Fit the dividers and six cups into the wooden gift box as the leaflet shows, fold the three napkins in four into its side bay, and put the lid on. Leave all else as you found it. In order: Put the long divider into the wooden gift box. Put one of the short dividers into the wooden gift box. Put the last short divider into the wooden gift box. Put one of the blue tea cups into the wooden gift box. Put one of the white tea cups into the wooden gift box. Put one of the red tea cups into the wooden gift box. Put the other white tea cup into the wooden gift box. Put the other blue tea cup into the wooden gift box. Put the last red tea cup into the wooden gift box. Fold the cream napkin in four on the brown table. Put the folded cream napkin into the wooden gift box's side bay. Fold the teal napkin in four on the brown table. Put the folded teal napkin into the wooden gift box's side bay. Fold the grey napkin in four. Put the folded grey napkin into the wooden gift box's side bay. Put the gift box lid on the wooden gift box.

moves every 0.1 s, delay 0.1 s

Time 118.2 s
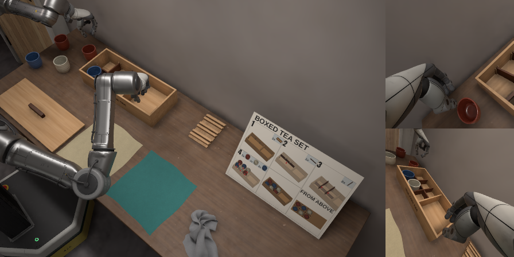C556 R438769468499600501521499598021t516532634i525569635m507569635r489543571e407759369 L364789582494600495426492433021t516468635i525431635m506430635r489457571e261749589

L500521502
R499498499 L500520501
L500519500
L500517500
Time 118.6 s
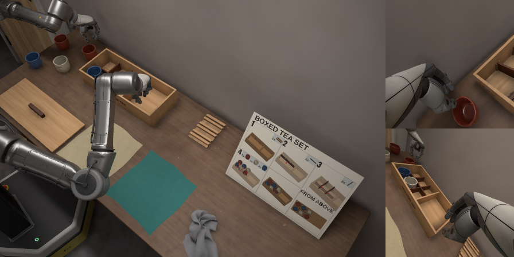C556 R439769467500600500523500597021t516532634i525569635m507569635r489543571e407758369 L365798583494600495426492433021t516468635i525431635m506430635r489457571e261754589

L499512501
L499507501
L499503500
hold
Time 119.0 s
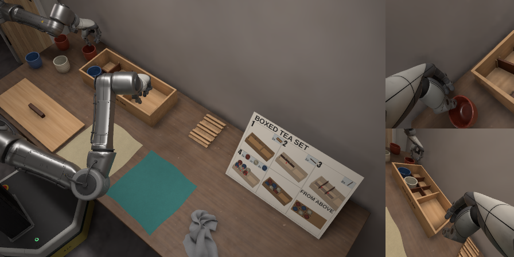C556 R439769467500600500523500597021t516532634i525569635m507569635r489543571e407758369 L365802583494600495426493433021t516468635i525431635m506430635r489457571e261757588

hold
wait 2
R498499500
R497499501 L498499501
hold
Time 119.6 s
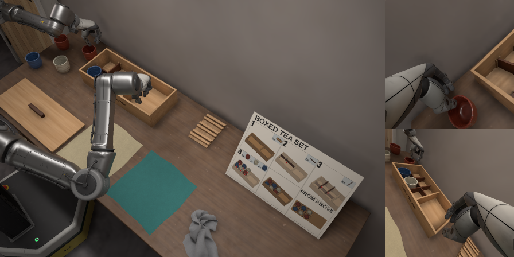C556 R438769467500600500523500597021t516532634i525569635m507569635r489543571e407758369 L365802583494600495426493433021t516468635i525431635m506430635r489457571e261757588

L498499501
hold
hold
L499501500
L499503500
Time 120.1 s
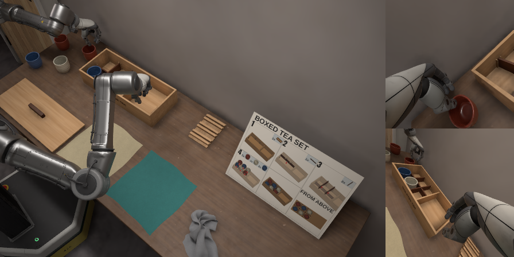C556 R438769467500600500523500597021t516532634i525569635m507569635r489543571e407758369 L365802583494600495426493433021t516468635i525431635m506430635r489457571e261757588

L499506499
L499508499
L499510499
L499509500
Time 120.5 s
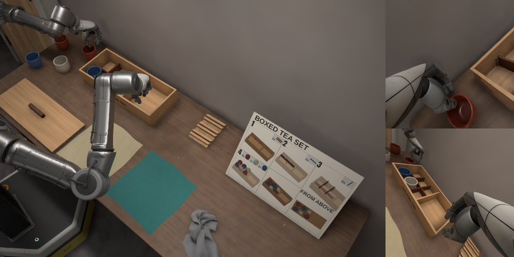C556 R438769467500600500523500597021t516532634i525569635m507569635r489543571e407758369 L365805583494600495426493433021t516468635i525431635m506430635r489457571e261759588

L499507500
L499505500
hold
hold
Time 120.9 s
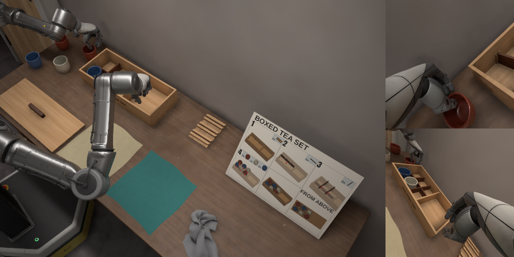C556 R438769467500600500523500597021t516532634i525569635m507569635r489543571e407758369 L365809583494600495426493433021t516468635i525431635m506430635r489457571e261761588

hold
Lt501495500i500503500m500503500
Lt501494500i500505500m500505500
Lt501494500
Lt501495500i500505500m500505500
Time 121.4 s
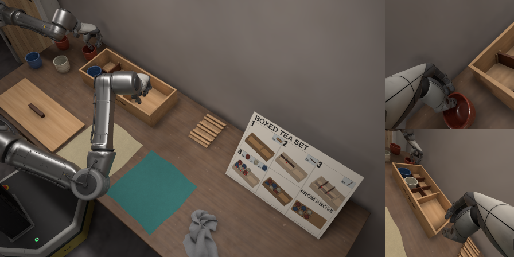C556 R438769467500600500523500597021t516532634i525569635m507569635r489543571e407758369 L365809583494600495426493433011t516462635i525435635m506435635r489457571e261761588

Lt501495500i500505500m500505500
Lt501495500i500505500m500505500
Lt500500499i500505500m500505500
Li500505500m500505500
